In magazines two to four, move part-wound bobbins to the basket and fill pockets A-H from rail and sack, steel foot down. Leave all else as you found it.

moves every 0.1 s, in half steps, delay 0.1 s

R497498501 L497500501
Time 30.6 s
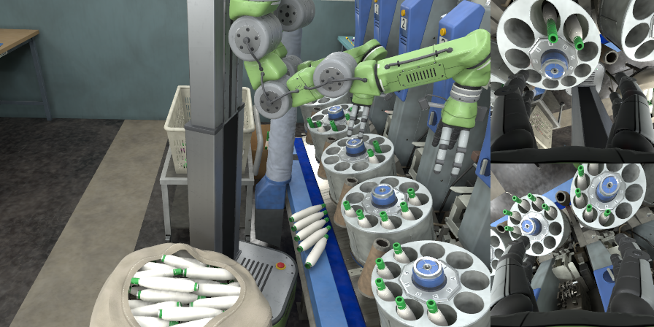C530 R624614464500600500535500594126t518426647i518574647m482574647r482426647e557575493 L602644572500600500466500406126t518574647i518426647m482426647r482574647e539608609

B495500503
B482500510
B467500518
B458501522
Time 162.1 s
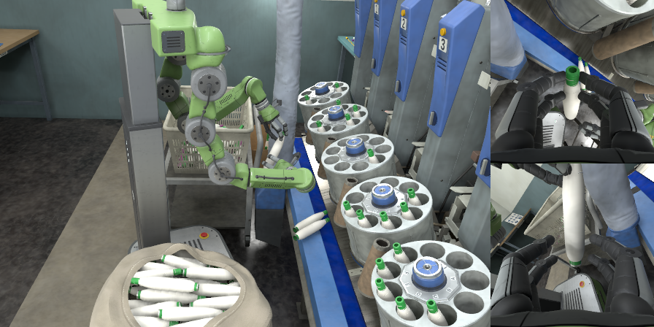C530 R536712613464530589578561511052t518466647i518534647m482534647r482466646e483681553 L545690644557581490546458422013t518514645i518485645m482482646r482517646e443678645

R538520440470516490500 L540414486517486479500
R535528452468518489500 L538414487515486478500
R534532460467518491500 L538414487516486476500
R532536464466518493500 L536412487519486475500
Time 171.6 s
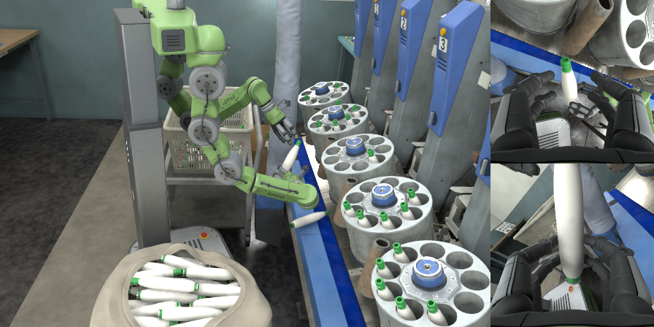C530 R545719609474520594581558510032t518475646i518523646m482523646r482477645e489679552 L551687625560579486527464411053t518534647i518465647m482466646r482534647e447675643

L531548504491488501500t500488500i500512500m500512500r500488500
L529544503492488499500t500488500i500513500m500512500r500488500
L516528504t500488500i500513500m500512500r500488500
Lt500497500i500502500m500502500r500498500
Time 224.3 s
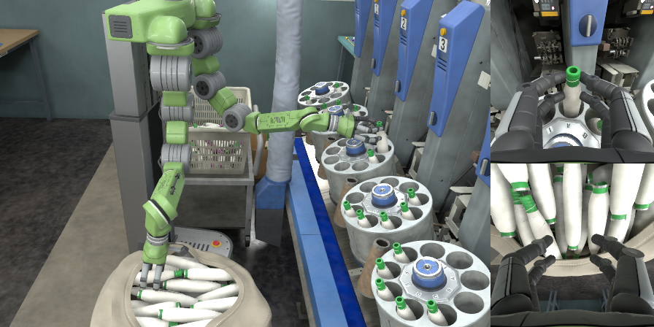C530 R436729466483599501499501400058t518463647i518537646m482537646r482463647e446667542 L624653576599508487486506401012t518515645i518486644m482482646r482520646e495662621

R493532501 L506520502
R497510501499500502500 L501506503
hold
hold
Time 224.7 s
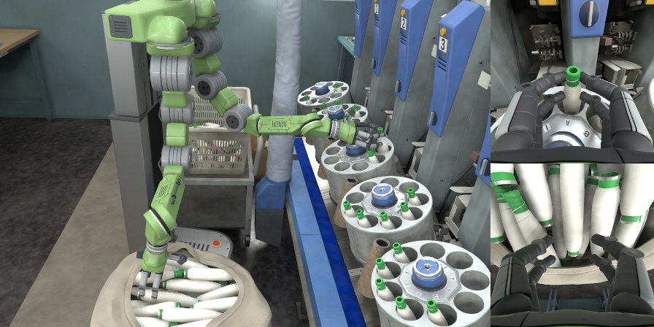C530 R436733466482598501499501400058t518463647i518537646m482537646r482463647e446668542 L625656576599508487486506401012t518515645i518486644m482482646r482520646e496662621

hold
hold
R492534499498500499500t500505500i500495500m500495500r500505500 Lt500496498i500507497m500511496r500488496
R485568494497502497500 Lt500501500i500501500m500501500r500499500
R486564497t500506500m500495500r500505500 Li500499500m500499500r500501500
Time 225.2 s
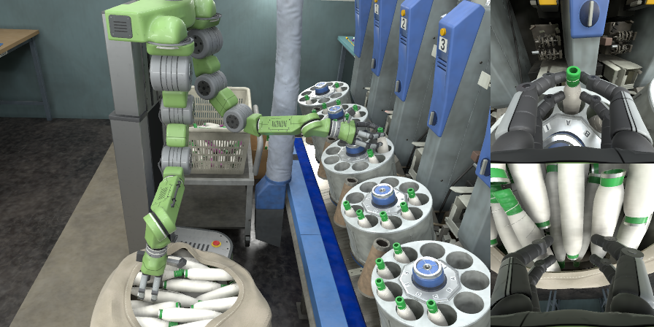C530 R434740465483599500499500400049t518467647i518531646m482534646r482468646e446669541 L625656576599508487486506401014t518516645i518486644m482481646r482520646e496662621

R491544501i500498501m500495500r500503500 Lt500501500i500498500m500499500r500501500
R495526502t500506499i500496500m500493499r500506499 Lt500501500i500498500m500498500r500502500
R496518505t500509498i500491499m500488498r500510499 Lt500502500i500498500m500498500r500502500
Ri500493498m500491498r500507499 Lt500506501i500493501m500495500r500505500
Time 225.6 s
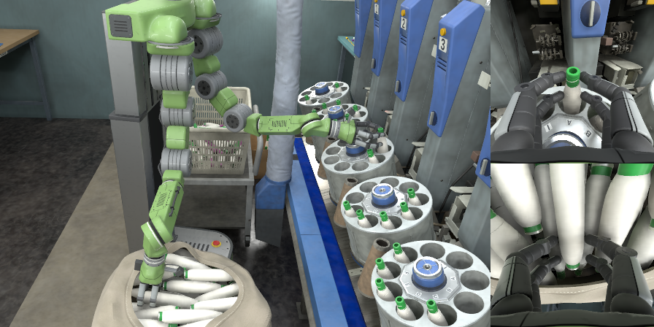C530 R433745464483599499498499400037t518473646i518526645m482527646r482475645e446670540 L625656577599508487486506401018t518517645i518484644m482479646r482523646e496662621

Rt500504499i500495499m500495499r500504500 Lt500507501i500492501r500503500
Rt500499501i500502501m500506501r500494502 Lt500506501i500493501
Lt500504501i500495502
Rm500505501 L498498499i500497501
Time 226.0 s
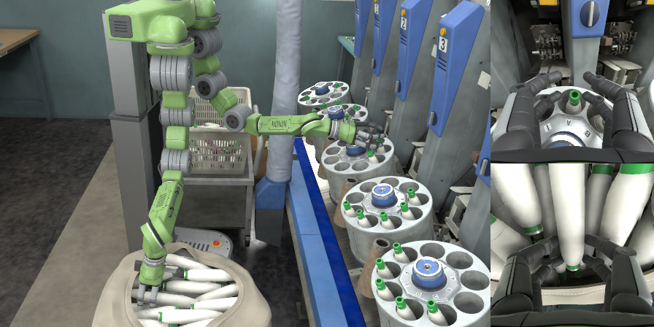C530 R433745464484599499498499400035t518474646i518525645m482527646r482478645e446670540 L625656576599508487486506401033t518525646i518476646m482475646r482526646e496662621

L499496497
hold
hold
hold
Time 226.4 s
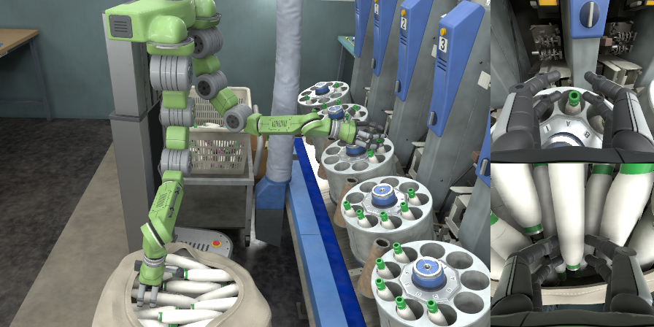C530 R433745464484599499498499400035t518474646i518525645m482529646r482478645e446670540 L625656576599508487486506401036t518526647i518474646m482475646r482526646e496662620

Rt500501500i500500501m500498500r500497501
Rt500507499i500492499m500490498r500505499
Rt500513496i500483495m500480494r500514495
Rt500518494i500476491m500475491r500521492
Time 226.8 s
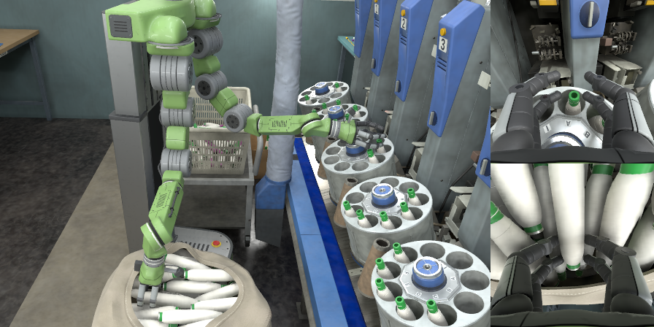C530 R433745464484599499498499400033t518475646i518525645m482523645r482479645e446670540 L625656576599508487486506401036t518526647i518474646m482475646r482526646e496662620

Ri500475492m500480493
Ri500476492
Rr500518493
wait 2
R498478504 L487474499t500506500i500494500m500494500r500506500
R499444502500500500500 L477450497498500499500t500509500i500491500m500490500r500509500
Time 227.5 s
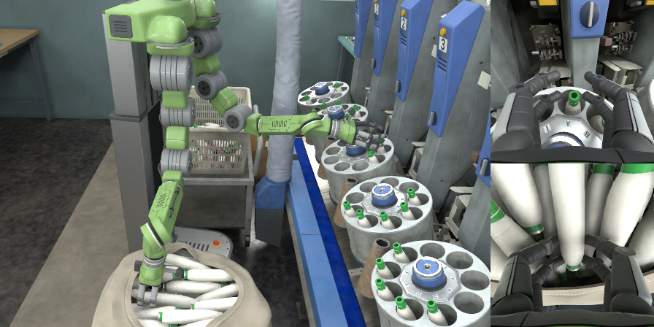C530 R433745465484599500498499400032t518476645i518524645m482522645r482480644e446670541 L625655576599508487486506401036t518526647i518474646m482474646r482526646e495662621

R501426498499498497500 L467440495494504498500
R507426503505494493500 L457448493490508498500
R525434513513488488500 L445470486485512500500t500502500
R546444519519482484500e500486478 L435492480483516499500
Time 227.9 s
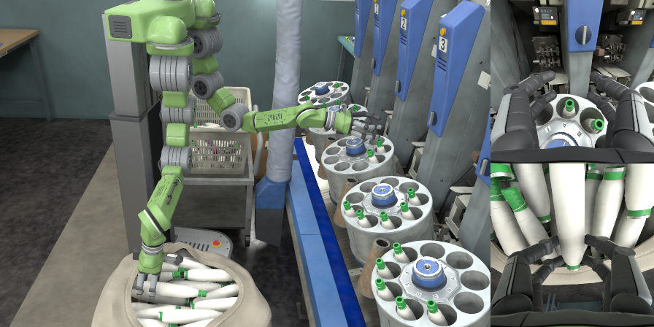C530 R435730465487599501502501400032t518476645i518524645m482522645r482480644e446666541 L617644574598507482482501402053t518534647i518466646m482465646r482534646e490662622

R564462524523480481500e501490477 L434510477484516502500
R575478529525480480500e501484477 L435522475486516503500e452524521
R581490534526480478500 L435528475488516504500
R586496538524480478500 L436530478489516506500
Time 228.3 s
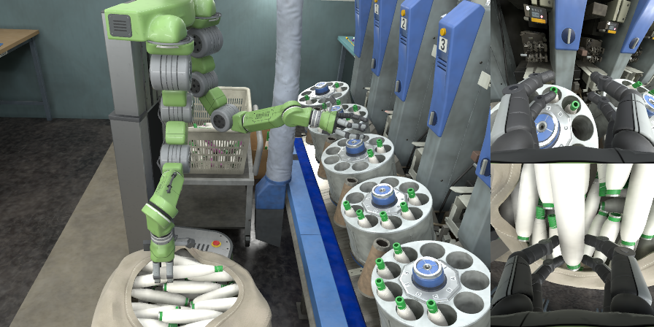C530 R450723471499599517518517403032t518476645i518524645m482522645r482480644e446663537 L602647568595506470471489405054t518535647i518465646m482465646r482534646e479667627

R587500540524480478500 L434526477488516508500
R588500545525480476500 L433524479490516509500
R590500548525480476500 L431522478492514510500
R592500551524482478500 L431522478492514510500
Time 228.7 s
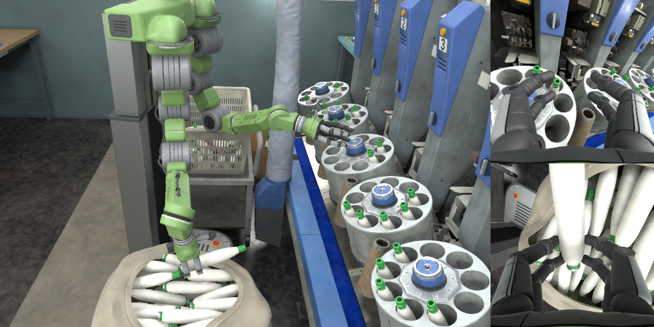C530 R470722480511593535536529411032t518476645i518524645m482522645r482480644e448659533 L587653562590509459461480410054t518535647i518465646m482465646r482534646e470669633

R591498553524482478500 L431522478494512515500
R590496554523482475500 L433522479495512517500
R589494558523482475500 L433522479498510521500
R587496562523482475500e517502485 L435526480501508524500
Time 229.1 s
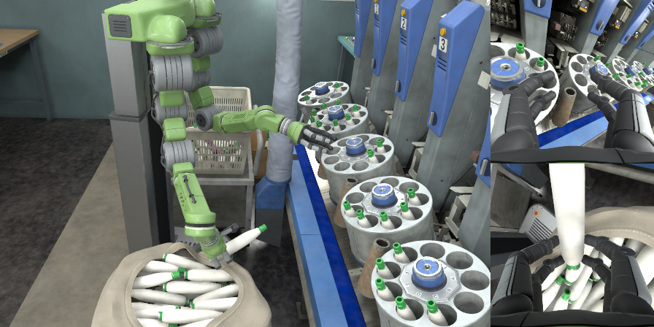C530 R490722492519583552553536423032t518476645i518524645m482522645r482480644e451657530 L572659557585518450456471415054t518535647i518465646m482465646r482534646e463669638

R584494563523482475500e519508486 L439526481503506525500
R583492567523484477500 L438530483503506525500
R580490568523484477500 L440530484503506525500
R579488571523484477500i500475491m500482494 L441532485505504526500
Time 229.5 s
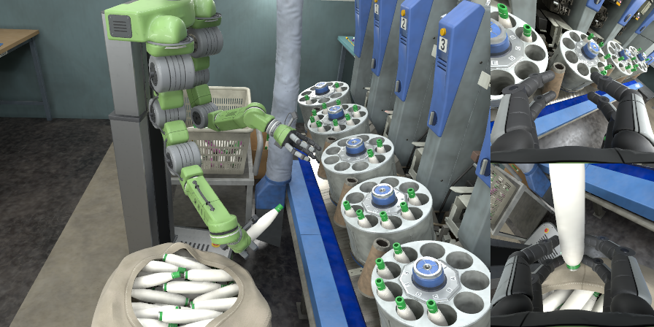C530 R509720506523570568569537438032t518476645i518524645m482522645r482480644e456658527 L558665553578534447459464416054t518535647i518465646m482465646r482534646e460668640

R576484573523484477500 L441534485505504526500
R576482573523484477500 L442534483505504526500
R573482574522486479500 L441534485504504528500
R568482571519488480500 L445532486505504526500
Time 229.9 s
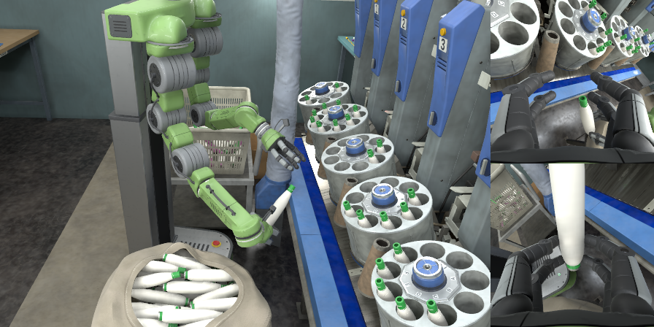C530 R526717521523554581582534454032t518476645i518524645m482522645r482480644e462659525 L545673549568550447464460416054t518535647i518465646m482465646r482534646e459667641

R542486545512492486500 L466520493503504514500
hold
hold
hold
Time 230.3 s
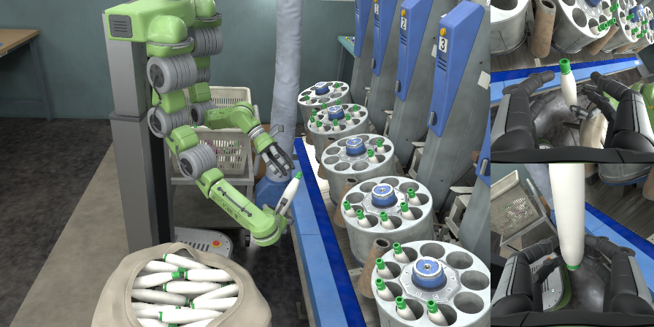C530 R533715529523546586587530460032t518476645i518524645m482522645r482480644e465659524 L539677547562557446466458416054t518535647i518465646m482465646r482534646e459667641

hold
hold
L501500503
hold
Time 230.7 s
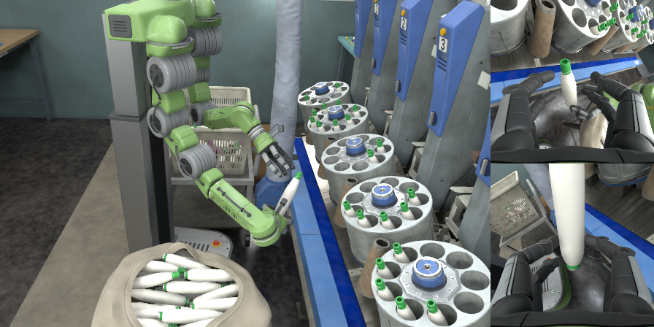C530 R533715529523546586587530460032t518476645i518524645m482522645r482480644e465659524 L539677547562557446466458416054t518535647i518465646m482465646r482534646e459667641

hold
hold
L513514495497496503500t500494500i500505500m500505500r500495500
L527528487492492503500t500489500i500511500m500511500r500489500
L535532484491490501500t500488500i500512500m500511500r500489500
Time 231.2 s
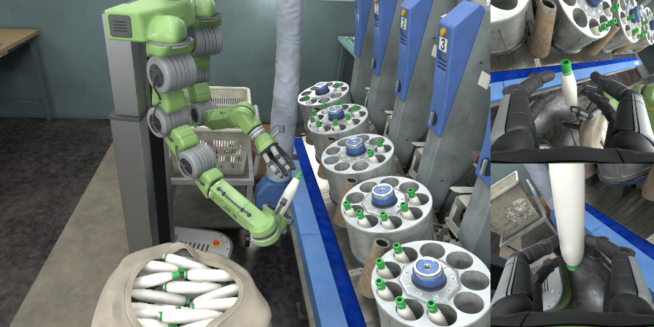C530 R533715529523546586587530460032t518476645i518524645m482522645r482480644e465659524 L542680546562557447468456416049t518532647i518467646m482467646r482533646e460668639

L532530485491492501500t500488500i500512500m500511500r500489500
L516518492493494501500t500488500i500512500m500511500r500489500
L503506499t500495500i500506500m500510500r500490500
Lt500495500i500505500m500501500r500499500
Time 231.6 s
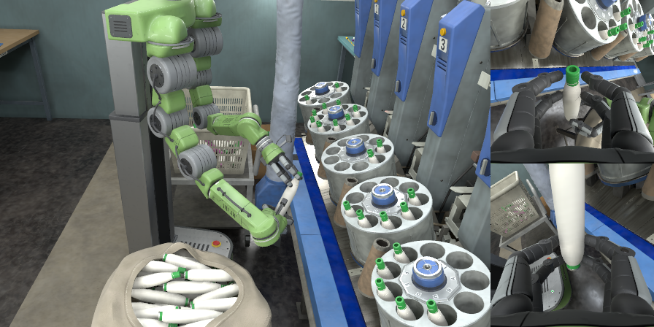C530 R533715529523546586587530460032t518476645i518524645m482522645r482480644e465659524 L547685543565555447473451417019t518517647i518482647m482479647r482520647e462669637

Lt500497499i500503499m500505499r500496499
Lt500494497i500508497m500509496r500491496
Lt500493497i500510496m500512496r500488496
Rt500512496i500480493m500486496r500514495 Lt500492497i500510496m500513496r500488496
